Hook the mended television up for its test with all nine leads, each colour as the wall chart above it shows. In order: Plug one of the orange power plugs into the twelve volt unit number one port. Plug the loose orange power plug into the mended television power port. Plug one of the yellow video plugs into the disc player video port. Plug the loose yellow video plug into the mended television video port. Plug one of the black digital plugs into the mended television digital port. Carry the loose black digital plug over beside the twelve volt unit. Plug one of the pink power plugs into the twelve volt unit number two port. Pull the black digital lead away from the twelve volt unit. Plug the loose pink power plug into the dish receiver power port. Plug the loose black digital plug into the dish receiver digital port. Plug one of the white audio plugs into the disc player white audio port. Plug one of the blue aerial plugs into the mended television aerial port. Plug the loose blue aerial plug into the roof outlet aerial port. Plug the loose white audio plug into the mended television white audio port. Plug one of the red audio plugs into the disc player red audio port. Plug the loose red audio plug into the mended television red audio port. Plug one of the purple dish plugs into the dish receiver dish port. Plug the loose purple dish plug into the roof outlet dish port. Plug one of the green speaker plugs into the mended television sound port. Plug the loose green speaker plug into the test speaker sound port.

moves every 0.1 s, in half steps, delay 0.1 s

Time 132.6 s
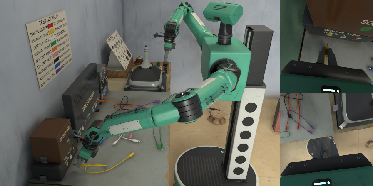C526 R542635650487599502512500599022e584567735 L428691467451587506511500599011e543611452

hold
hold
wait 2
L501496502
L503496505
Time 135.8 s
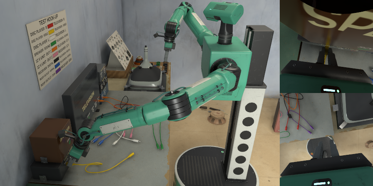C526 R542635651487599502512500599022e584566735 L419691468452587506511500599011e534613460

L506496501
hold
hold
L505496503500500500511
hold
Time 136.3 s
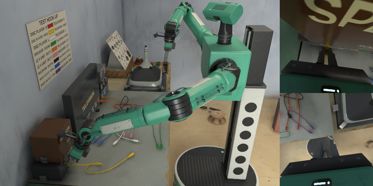C526 R542635651487599502512500599022e584566735 L419691468450587506511500599011e535613459

L506496501
hold
L510486500
L526466502
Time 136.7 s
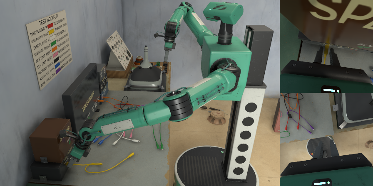C526 R542635650486599502512500599022e584566735 L420691468450587506511500599022e535613459

L548446508500500498500
L572440518499500494500e553460462
L586442525498500491500
L591444531498500491500e562488458
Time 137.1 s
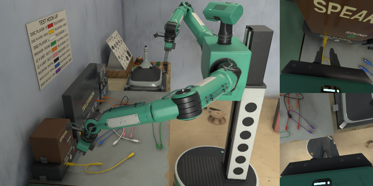C526 R542635650487599502512500599022e584567735 L430681470452588506511499599022e544607452

L593446531499500489500
L595450532499500489500
L594452536500500490500
L594452536500500490500
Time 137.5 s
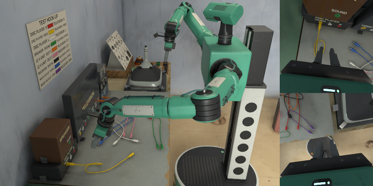C526 R542635650487599501512500599022e584567735 L450670477458591504511500599022e559605443

L596454536499500487500
L596456536499500487500
L596456538499500489500
L596456538499500489500
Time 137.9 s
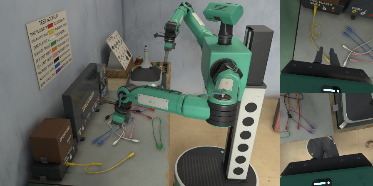C526 R542635650487599501512500599022e584567735 L470660485465593504510500599022e570606437

L596456538499502489500
L596456536499502487500
L596458538499500487500
L598458539499500489500
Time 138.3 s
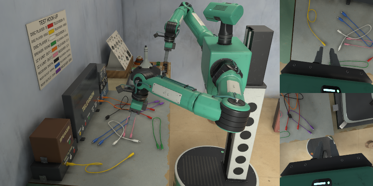C526 R542635650487599501512500599022e584567735 L491651493472596503511500599022e579609434

L598458539500500490500
L598458539501500488500
L598458539499500487500
L596458538499500489500
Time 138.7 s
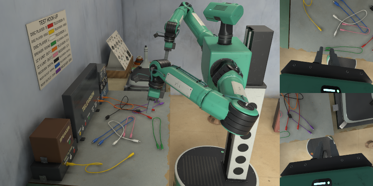C526 R542635650487599502512500599022e584567735 L511642501478598502511500599022e583610433

L584462533499500489500
L564470526500500492500e500484502
L541482516499502494500
L519492507
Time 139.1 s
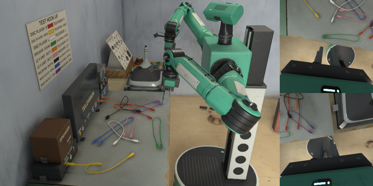C526 R542635651487599501512500599022e584566735 L529634508484599501510500599022e584609433

L505498503500500498500
hold
hold
L487514495501512502500
